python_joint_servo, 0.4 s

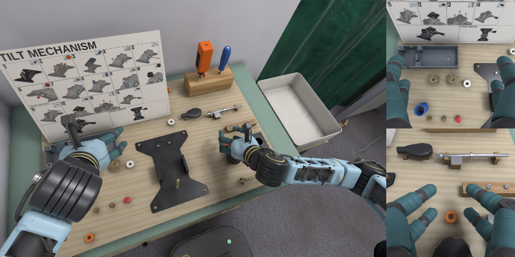R joints 35 40 -65 127 1 -84 161, 489 -105 69, 78 1 -63, 1 -100 0, 36, tips 19 -25 132, 19 27 132, -19 26 132, -19 -27 132. L joints 35 71 -22 131 56 -81 136, 504 293 221, 67 0 -74, -1 -100 0, 112, tips 19 66 131, 19 -66 131, -19 -66 131, -19 66 131. Torso joints 639. Base. Camera 253 182 692, 42 -25 -87, -33 -94 11
right.servo_j([0.613, 0.692, -1.135, 2.218, 0.014, -1.474, 2.807])
right.gripper.move(0.036)
right.move_thumb(0.019, -0.025, 0.132)
right.move_index(0.019, 0.027, 0.132)
right.move_middle(-0.019, 0.026, 0.132)
right.move_ring(-0.019, -0.027, 0.132)
left.servo_j([0.611, 1.244, -0.391, 2.287, 0.984, -1.421, 2.372])
left.gripper.move(0.112)
left.move_thumb(0.019, 0.066, 0.131)
left.move_index(0.019, -0.066, 0.131)
left.move_middle(-0.019, -0.066, 0.131)
left.move_ring(-0.019, 0.066, 0.131)
torso.move(0.639)
base.move(0.000, 0.000, 0.000)

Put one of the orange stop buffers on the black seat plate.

right.servo_j([0.563, 0.681, -1.128, 2.187, -0.041, -1.445, 2.809])
right.gripper.move(0.025)
right.move_thumb(0.019, -0.021, 0.130)
right.move_index(0.019, 0.019, 0.129)
right.move_middle(-0.019, 0.018, 0.129)
right.move_ring(-0.019, -0.019, 0.129)
